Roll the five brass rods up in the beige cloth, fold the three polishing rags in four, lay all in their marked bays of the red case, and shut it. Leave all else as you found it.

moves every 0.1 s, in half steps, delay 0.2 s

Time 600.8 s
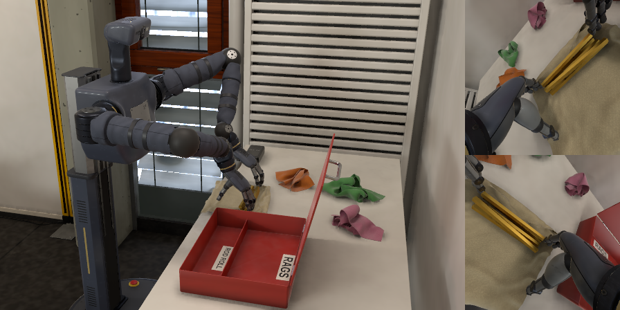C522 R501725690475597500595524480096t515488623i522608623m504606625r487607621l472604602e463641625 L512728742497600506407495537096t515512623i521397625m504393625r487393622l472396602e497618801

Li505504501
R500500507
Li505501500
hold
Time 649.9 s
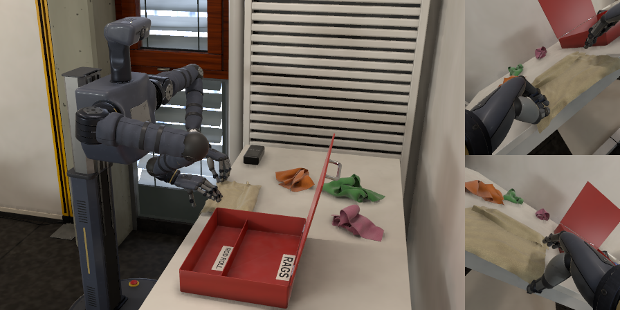C522 R475726698545589498586457473096t515490623i521604624m504604625r487605622l472603603e468654648 L487729752520591463419537546000t515464625i521449626m504450625r487449622l472447609e456644842

Lt500497499i500502499
Lt501493497i500505498m500502499
Lt501490496i500507497m500503499
Lt502487495i499508497m500503499
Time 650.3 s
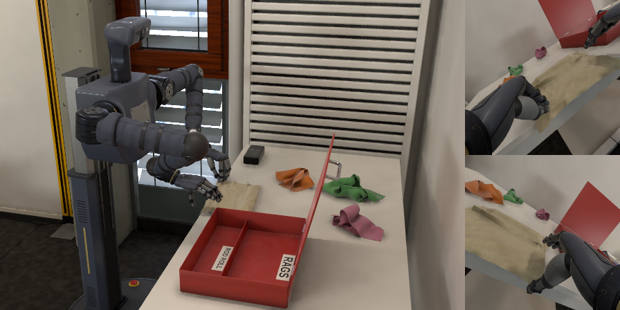C522 R475726698545589498586457473096t515490623i521604624m504604625r487605622l472603603e468654648 L487729752520591463419537546000t515460625i521448626m504449625r487449622l472447609e456644842

Li499507497
hold
Lt502489496
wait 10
L500498500499500498500t501496499i500501500m500496501r500494501l499495501
L498496501495500496500t500521504i501478504m499474505r499476504l496478502
R500500500 L498496501494500494500t501543503i502459502m498456503r499454502l498457497
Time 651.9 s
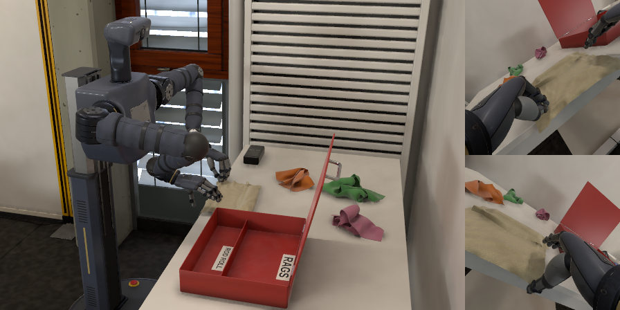C522 R475726698545589498586457473096t515490623i521604624m504604625r487605622l472603603e468654648 L487729752520591463419537546000t515457623i521449625m504451625r487449622l472447609e456644842

L497498499497498495500t500551499i500455499m500456500r500454498l501463496
L497498499i499468496r501469496l503476494
Li499483496m502484496l503489495
Lm501492498r501496499l501492496
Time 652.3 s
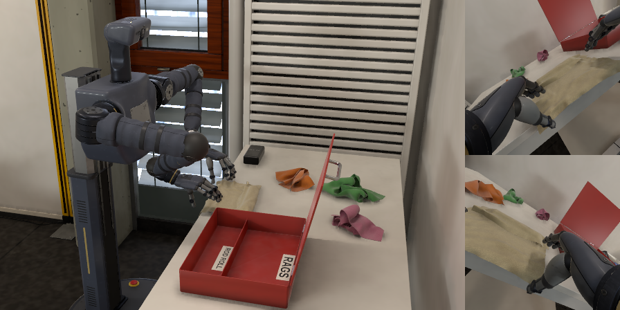C522 R475726698545589498586457473096t515490623i521604624m504604625r487605622l472603603e468654648 L487729752524589461420541544078t515500626i522407628m503407628r487403624l470406608e455644842

Li500497499
hold
hold
hold
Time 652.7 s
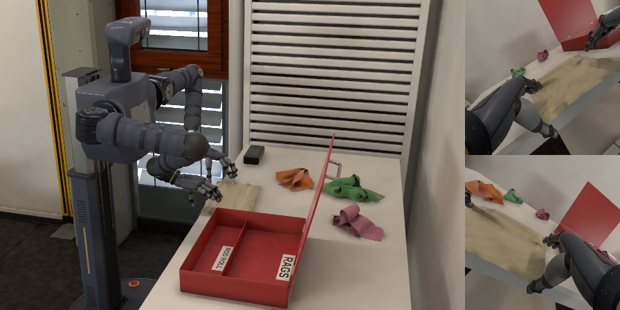C522 R475726698545589498586457473096t515490623i521604624m504604625r487605622l472603603e468654648 L487728752524589461420541544096t515510623i521396625m504396625r488396622l472397603e455644842

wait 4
R500508500 L501504497
R500516500e501502511 L501508495
R500522500e503500517 L502514492
R502526499e501504518 L504518491
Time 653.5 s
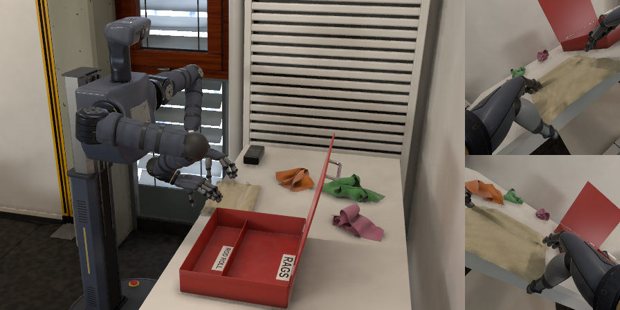C522 R475727698545589498586457473096t515490623i521604624m504604625r487605622l472603603e468655648 L487729751524589461420541544096t515510623i521396625m504396625r488396622l472397603e455645842

R503530498e500508516 L507522492
R505530497e501506513 L509524492
R511524496e500502509 L514520492
R518516495e503492501 L518516492
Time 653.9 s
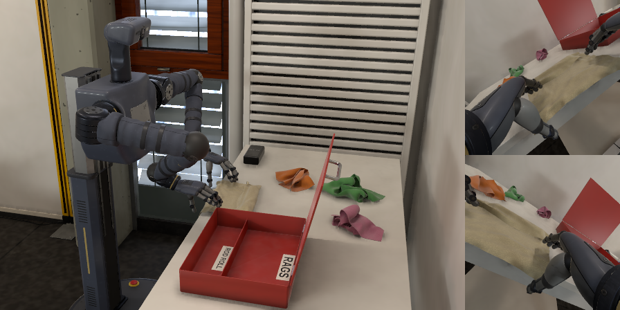C522 R475733698545589498586457473096t515490623i521604624m504604625r487605622l472603603e469656652 L488733750524589461420541544096t515510623i521396625m504396625r488396622l472397603e455650842

R525506491 L522508490
R525496491 L525498491
R516484491 L515486494
R504476495e502482483 L505478497
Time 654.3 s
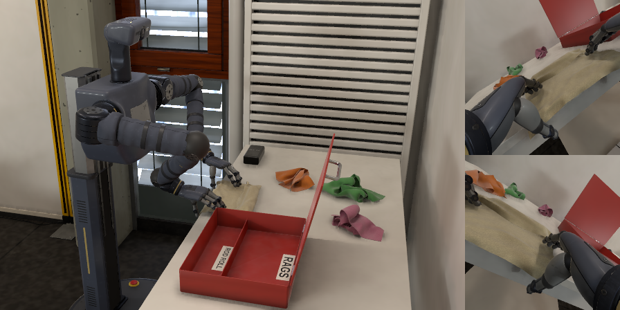C522 R479737697545589498586457473096t515490623i521604624m504604625r487605622l472603603e469655653 L492736748524589461420541544096t515510623i521396625m504396625r488396622l472397603e455656841

R501468497e499488478 L502470499
R501466497e499488473 L502466499
R504468495e499486473 L505470497
R509472495e497488479 L510474497
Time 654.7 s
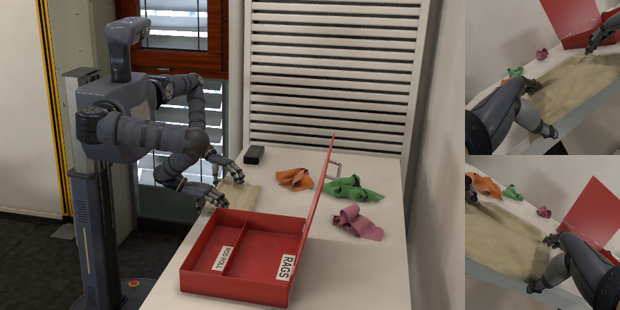C522 R481732695545590498586457473096t515490623i521604624m504604625r487605622l472603603e469651649 L494732747524589461420541544096t515510623i521396625m504396625r488396622l472397603e456653841

R511478496e499484482 L510480497
R509486495e498490485 L510486497
R505492497 L505492497
hold
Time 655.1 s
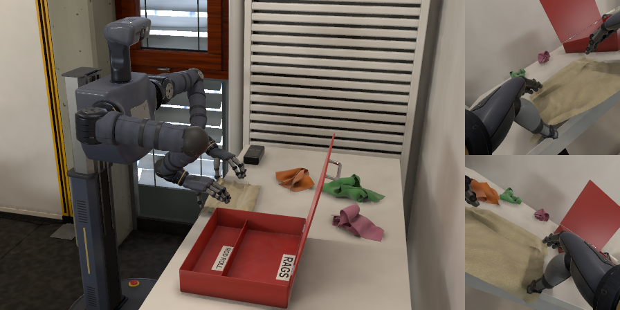C522 R483726694545590498586457473096t515490623i521604624m504604625r487605622l472603603e469648644 L496726746524589461420541544096t515510623i521396625m504396625r488396622l472397603e456648842

hold
hold
hold
hold
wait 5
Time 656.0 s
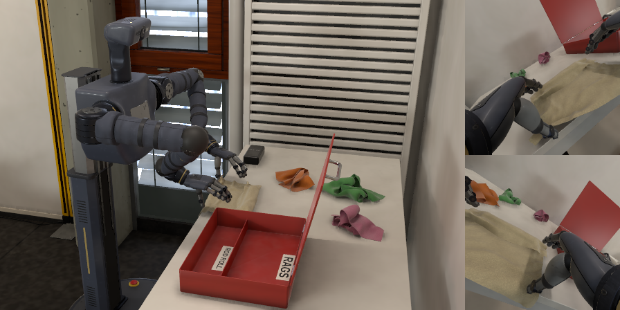C522 R484725694545589498586457473096t515490623i521604624m504604625r487605622l472603603e468647643 L497725746524589461420541544096t515510623i521396625m504396625r488396622l472397603e456648842

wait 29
R498500501 Lt500499501i500501501m500501500l500501500
R491500505 Lt500491501i500508501m500505500r500504500l501504502
R484500512 Li500507501l500502501
R479500519e500524512 Lt500494501i500503500m500505500
R474500524e497534515 Lt500496500i500496498m500505500r500504500
R478502526e499530519 Lt500495500i500494498m500505500
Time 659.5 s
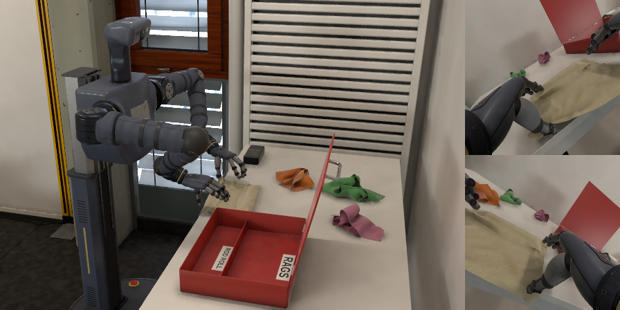C522 R481725696545589498586457473096t515490623i521604624m504604625r487605622l472603603e469648644 L497725746524589461420541544084t515502624i521406628m504400625r488399622l472400604e456648842

R485502527e500522521 Lt500497500i500494498m500505500r500504500
R493504527e498524520 Lt500496500i500491498m500505500r500504500
R498508529 Lt500496500m500505500r500504500
R503514530 L500500500m500505500r500504500
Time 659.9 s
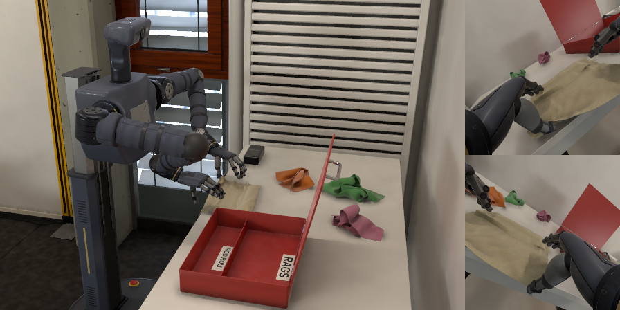C522 R477725702545589498586457473096t515490623i521604624m504604625r487605622l472603603e468655648 L497725746524589461420541544078t515498625i521405627m504406625r488403622l472399604e456648842

R504520532 Lt500496500m500505500r500504500l500497498
R504522528 Lt500496500m500505500r500504500
R506524522 Lm500505500r500504500l500497498
R514524513 Lt500497500m500505500r500504500
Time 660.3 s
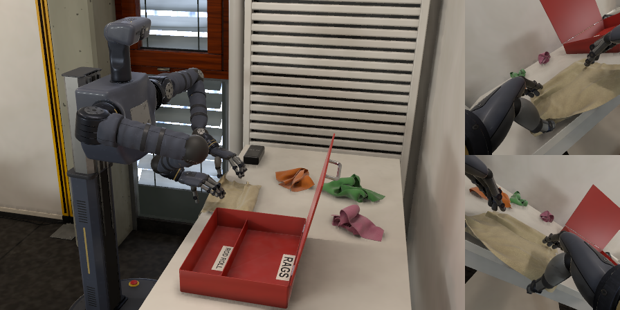C522 R478729709545589498586457473096t515490623i521604624m504604625r487605622l472603603e468659654 L497725746524589461420541544073t515494625i521399626m504412625r488408622l472398603e456648842

R522522506 Lt500497500m500505500r500504500
R527510499 Lt500497500m500505500r500504500
R528496496 Lt500497500m500505500r500504500
R520480495e503484482 Lt500497500m500505500r500505500
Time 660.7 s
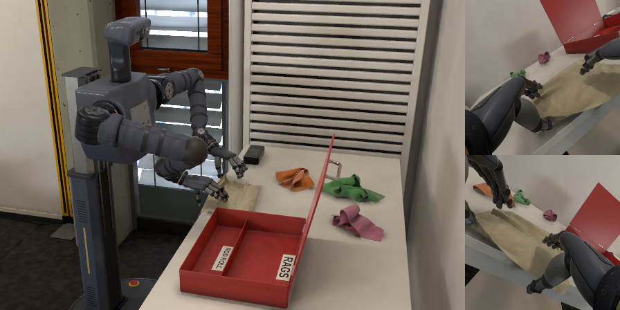C522 R482734711545589498586457473096t515490623i521604624m504604625r487605622l472603603e468662657 L497725746524589461420541544067t515490625i521398626m504418625r488413622l472396602e456648842

R510470497e501490478 Lm500505500r500505500
R508468493e501488478 Lt500498500m500505500r500505500
R512472493e501486478 Lt500498500m500505500r500505500
R516480491e501486481 Lt500498500m500505500r499505500
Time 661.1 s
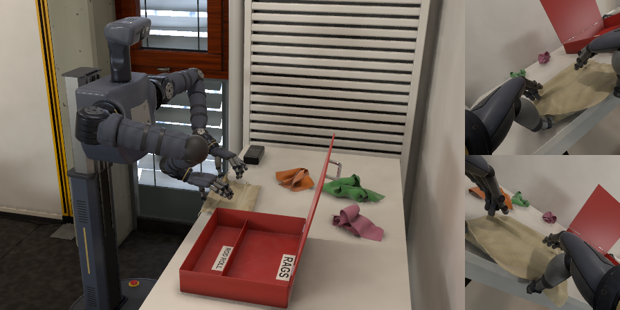C522 R485729710545590498586457473096t515490623i521604624m504604625r487605622l472603603e468659653 L497725746524589461420541544061t515487625i521398626m504424625r488419622l472396602e456648842

R514488492e500490484 Lt500498500m500505500r499505500
R508494493e500496491 Lt500503500m500505500r500505500
Re501496497 Lm500505500r500506500
R500500500 Lm500505500r500506500
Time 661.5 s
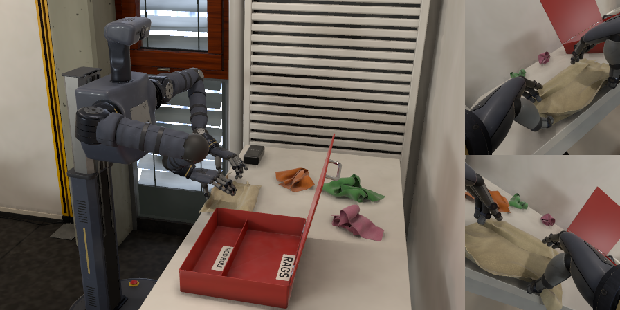C522 R488725708545590498586457473096t515490623i521604624m504604625r487605622l472603603e468656649 L497725746524589461420541544056t515485625i521398626m504430625r487425622l472396602e456648842

Lm500505500r500506500
Lt500501500m500505500r500506500
Lm500505500r500506500
Lm500505500r500506500
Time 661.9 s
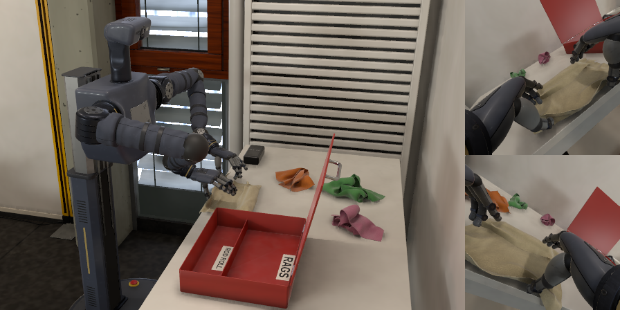C522 R489725708545589498586457473096t515490623i521604624m504604625r487605622l472603603e468656649 L497725746524589461420541544056t515488625i521398626m504436625r487432622l472396602e456648842

Lm500505500r500506500
Lm500505500r500506500
Lm500505500r500506500
Lm500505500r500506500
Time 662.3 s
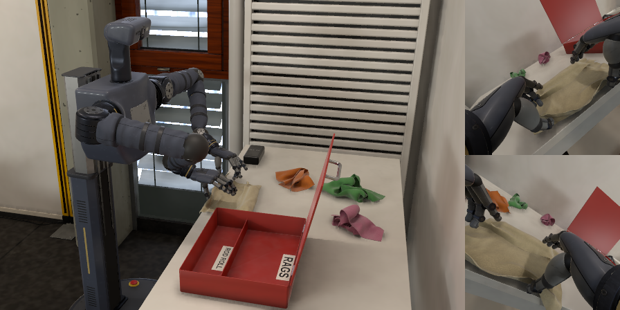C522 R489725708545589498586457473096t515490623i521604624m504604625r487605622l472603603e468656649 L497725746524589461420541544054t515489625i521398626m504443626r487439622l472396602e456648842

Lm500505500r500506500
Lm500505500r500506499
Lm500506500r500506499
Lt500496500i500499500m500501499r500484500
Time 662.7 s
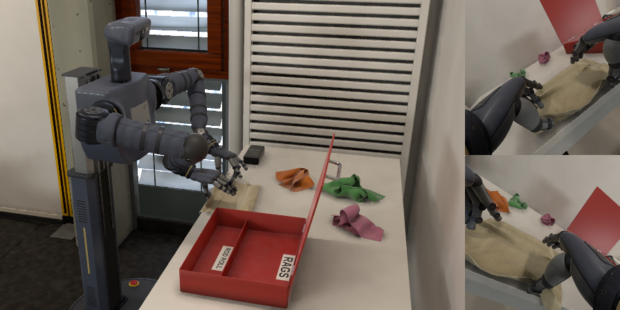C522 R489725708545589498586457473096t515490623i521604624m504604625r487605622l472603603e468656649 L497725746524589461420541544051t515489625i521398626m504449626r487447622l472396602e456648842

Lt500497500i500500499m500503500r500487501l500501501
Lt500494500i500503500r500505500l500503502
Lt500494500i500505500r501506499
Li500506500r501508499
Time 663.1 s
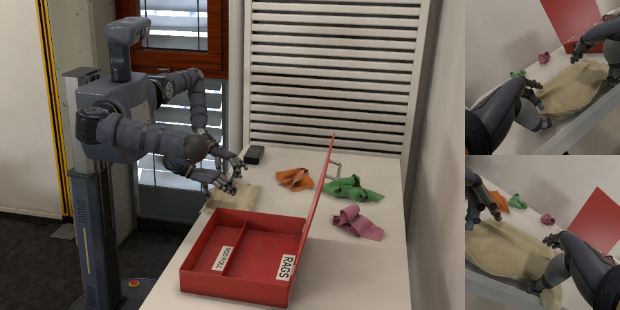C522 R489725708545589498586457473096t515490623i521604624m504604625r487605622l472603603e468656649 L497725746524589461420541544046t515486625i521399625m504452626r487437622l472396602e456648842

Lt500495500i500505500r501507499
Lt500495500i500505500r500505500
Lt500495500i500505500r500505500l500497498
Lt500495500i500505500r500502500
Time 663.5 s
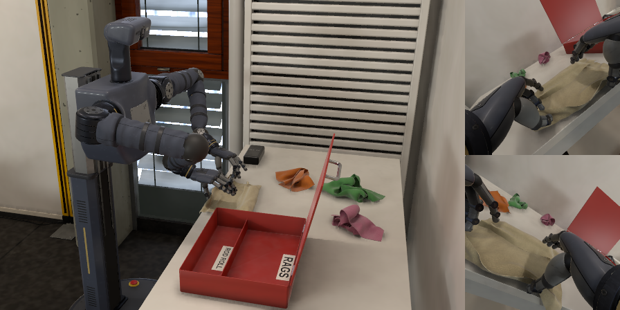C522 R489725708545589498586457473096t515490623i521604624m504604625r487605622l472603603e468656649 L497725746524589461420541544035t515480625i521406625m504454626r488449622l472399604e456648842

Lt500495500i500505500
Lt500495500i500505500
Lt500494500i500505500
Lt500495500i500505500
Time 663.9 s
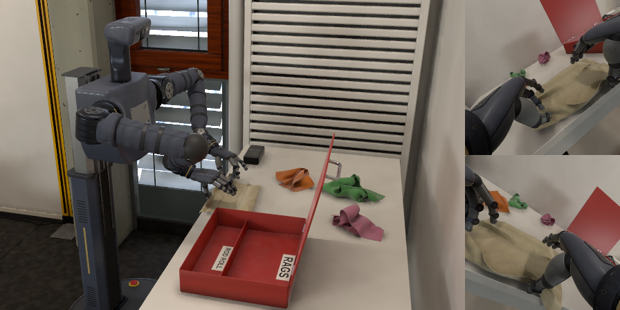C522 R489725708545589498586457473096t515490623i521604624m504604625r487605622l472603603e468656649 L497725746524589461420541544026t515474625i521412625m504454626r488453622l472396602e456648842

Lt500495500i500505500
Lt500495500i500505500
Lt500495500i500505500
Lt500495500i500505500
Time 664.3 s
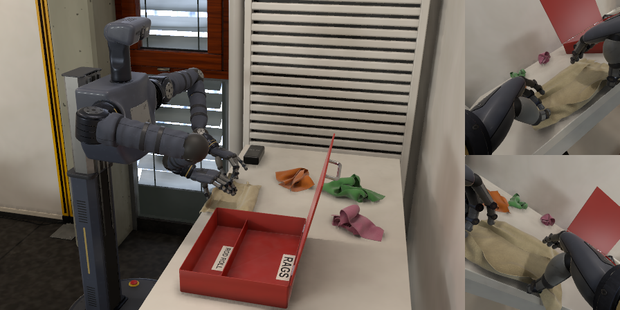C522 R489725708545589498586457473096t515490623i521604624m504604625r487605622l472603603e468656649 L497725746524589461420541544017t515468625i521418625m504454626r488453622l472396602e456648842

Lt500495500i500505500
Lt500495499i500505500
Lt500495499i500505500
Lt499495499i500505500
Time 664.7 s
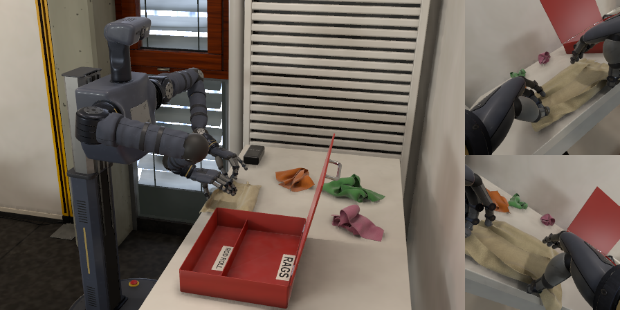C522 R489725708545589498586457473096t515490623i521604624m504604625r487605622l472603603e468656649 L497725746524589461420541544009t516463625i521424625m504454626r488453622l472396602e456648842

Lt499496500i500505500
Li500505500
Lt499495500i500505500m500501499
Lt499494500i500505500
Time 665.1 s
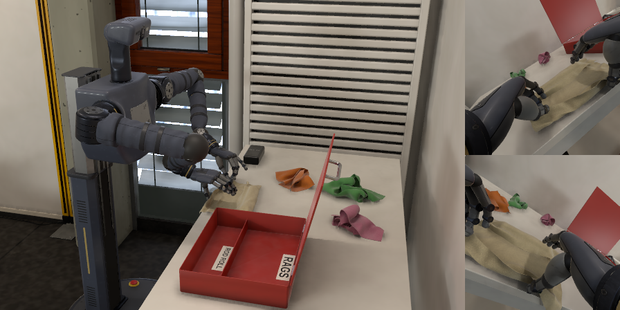C522 R489725708545589498586457473096t515490623i521604624m504604625r487605622l472603603e468656649 L497725746524589461420541544003t516459625i521430625m504453626r488453622l472396602e456648842

Li500505500
Li500505500
Li500505500
Li500505500
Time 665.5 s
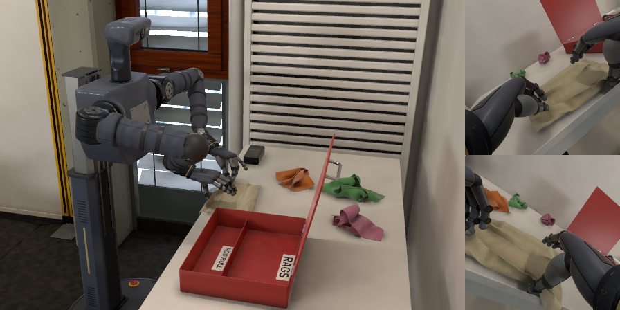C522 R489725708545589498586457473096t515490623i521604624m504604625r487605622l472603603e468656649 L497725746524589461420541544000t515456626i521436625m504451627r488453622l472396602e456648842

Li500506500
Lt499497499i500506500
Li500506500
Li500507500
